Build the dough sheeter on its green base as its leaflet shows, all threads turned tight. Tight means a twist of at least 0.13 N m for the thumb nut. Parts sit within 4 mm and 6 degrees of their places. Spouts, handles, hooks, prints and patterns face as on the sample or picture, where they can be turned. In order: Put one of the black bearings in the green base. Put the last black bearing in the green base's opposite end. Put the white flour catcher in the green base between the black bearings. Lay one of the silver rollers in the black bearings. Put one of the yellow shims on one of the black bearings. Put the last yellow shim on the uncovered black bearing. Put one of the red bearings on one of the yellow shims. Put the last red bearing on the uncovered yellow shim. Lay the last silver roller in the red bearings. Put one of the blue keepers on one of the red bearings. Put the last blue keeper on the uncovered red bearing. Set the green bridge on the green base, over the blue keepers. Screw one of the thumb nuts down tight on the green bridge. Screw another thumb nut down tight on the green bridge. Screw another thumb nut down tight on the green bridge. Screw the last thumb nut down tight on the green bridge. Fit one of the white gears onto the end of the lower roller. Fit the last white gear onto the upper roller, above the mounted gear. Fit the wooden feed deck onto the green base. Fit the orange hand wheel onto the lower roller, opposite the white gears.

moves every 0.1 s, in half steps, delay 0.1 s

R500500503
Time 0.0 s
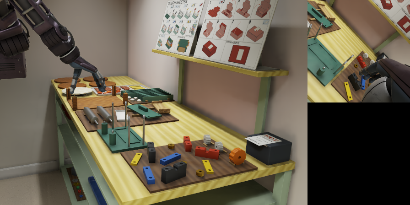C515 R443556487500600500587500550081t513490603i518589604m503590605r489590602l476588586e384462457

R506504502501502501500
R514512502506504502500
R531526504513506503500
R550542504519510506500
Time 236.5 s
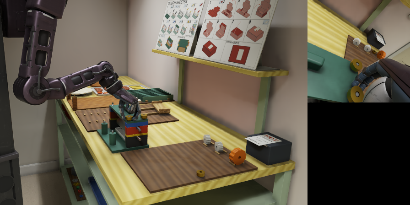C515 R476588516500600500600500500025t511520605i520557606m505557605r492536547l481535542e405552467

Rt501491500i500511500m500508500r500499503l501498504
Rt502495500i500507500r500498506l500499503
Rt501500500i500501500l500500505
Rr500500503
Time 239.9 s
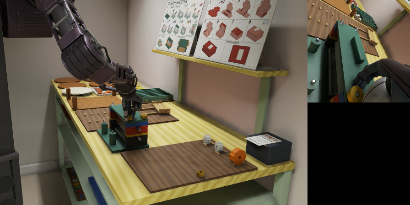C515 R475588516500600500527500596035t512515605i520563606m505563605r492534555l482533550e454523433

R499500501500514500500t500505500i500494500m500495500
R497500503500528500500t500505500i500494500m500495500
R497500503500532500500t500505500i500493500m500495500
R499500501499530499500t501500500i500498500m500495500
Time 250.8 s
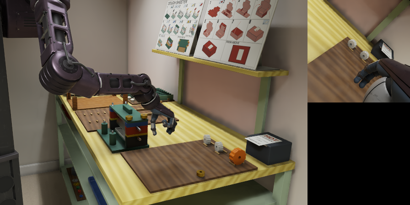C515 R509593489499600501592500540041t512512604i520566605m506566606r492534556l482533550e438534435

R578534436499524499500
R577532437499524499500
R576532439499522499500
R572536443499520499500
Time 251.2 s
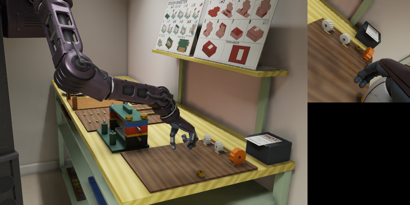C515 R525601475499600501597501524041t512512604i520566605m506566606r492534556l482533550e446534439

R563540449499518499500
R543540466499512499500
R520534483499506499500
R505522497
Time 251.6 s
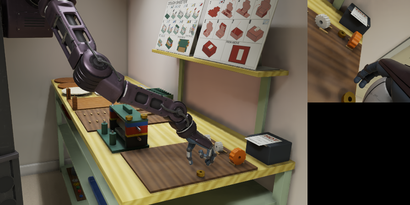C515 R537609465500600501599500513041t512512604i520566605m506566606r492534556l482533550e456534446

R499508501
hold
hold
hold
hold
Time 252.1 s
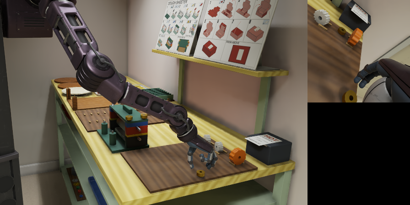C515 R538611465500600500599500513041t512512604i520566605m506566606r492534556l482533550e457535449

R499510501500492500500
R499520499500486500500
R501524496500488500500
R500524497500492500500
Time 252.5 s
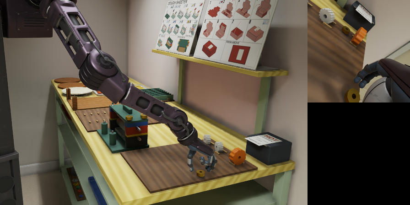C515 R538614464500600501598500519041t512512604i520566605m506566606r492534556l482533550e459534450

R500514500
R497504503
hold
hold
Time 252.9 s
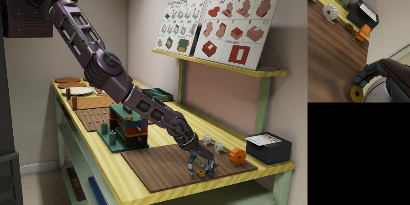C515 R538617464500600501598500521041t512512604i520566605m506566606r492534556l482533550e462534453

hold
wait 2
R496496502
hold
R497496500499500499500
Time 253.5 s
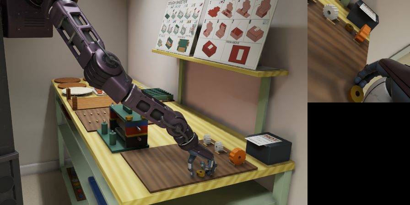C515 R538617464500600501598500521041t512512604i520566605m506566606r492534556l482533550e462534453

hold
hold
R497498503t500505500i500495500m500494499
hold
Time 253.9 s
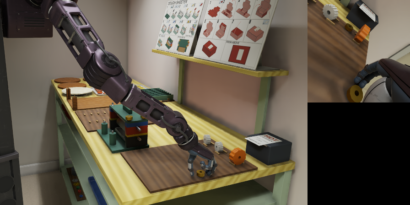C515 R538617464500600500598500521041t512512604i520566605m506566606r492534556l482533550e461534453

Rt500505500i500495500m500495500
Rt500504500i500495500m500496500
Ri500495500m500496500
Rt500503500i500495500m500495500
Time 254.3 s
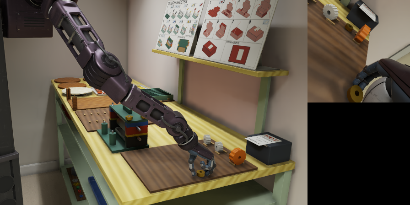C515 R538617464500600500598500521028t513518604i520559605m506559605r492534556l482533550e461534453

Rt500503500i500495500m500495500
Rt500503500i500495500m500495500
Rt500499500i500497500m499500500
Rt500505499i499499499m500498499r500500499
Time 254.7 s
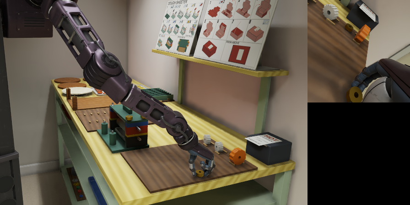C515 R538617464500600500598500521023t513519604i520554606m506555606r492534556l482533550e461534453

Rt501511498i499497499m500496498r500500498l501500498
Rr500500497
R497490503i499495499
R497474503m499495499r500500498l501500498
